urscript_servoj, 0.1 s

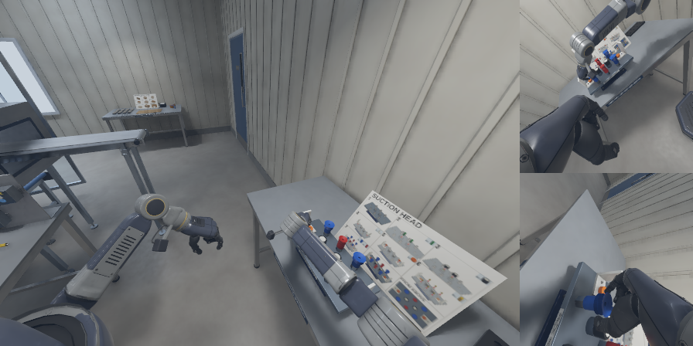R joints -5 51 -50 54 -6 -71 24, 650 -39 141, 15 -48 -86, 96 29 1, 29, tips 14 16 124, 15 76 125, 7 44 72, -10 40 64, -22 39 58. L joints 79 54 -70 103 83 -87 -44, 418 275 241, 0 0 -100, -50 86 0, 29, tips 15 -16 124, 15 -77 125, 6 -44 74, -10 -40 66, -21 -39 60. Torso joints 732. Base. Camera 121 24 765, 82 21 -54, 25 -97 0
servoj([-0.0954, 0.8827, -0.8766, 0.9509, -0.1058, -1.2318, 0.4198]) # right
rq_move(179) # right
set_thumb([0.014, 0.016, 0.124]) # right
set_index([0.015, 0.076, 0.125]) # right
set_middle([0.007, 0.044, 0.072]) # right
set_ring([-0.010, 0.040, 0.064]) # right
set_little([-0.022, 0.039, 0.058]) # right
servoj([1.3730, 0.9369, -1.2283, 1.8006, 1.4505, -1.5252, -0.7679]) # left
rq_move(177) # left
set_thumb([0.015, -0.016, 0.124]) # left
set_index([0.015, -0.077, 0.125]) # left
set_middle([0.006, -0.044, 0.074]) # left
set_ring([-0.010, -0.040, 0.066]) # left
set_little([-0.021, -0.039, 0.060]) # left
set_torso([0.732])
set_base([0.000, 0.000, 0.0000])

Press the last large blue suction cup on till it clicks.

servoj([-0.0888, 0.8918, -0.8703, 0.9810, -0.0977, -1.2617, 0.4013]) # right
rq_move(166) # right
set_thumb([0.014, 0.014, 0.124]) # right
set_index([0.015, 0.080, 0.125]) # right
set_middle([0.007, 0.044, 0.073]) # right
set_ring([-0.010, 0.040, 0.065]) # right
set_little([-0.021, 0.039, 0.058]) # right
set_index([0.015, -0.078, 0.125]) # left
set_middle([0.006, -0.043, 0.074]) # left
set_base([0.000, 0.000, -0.0001])
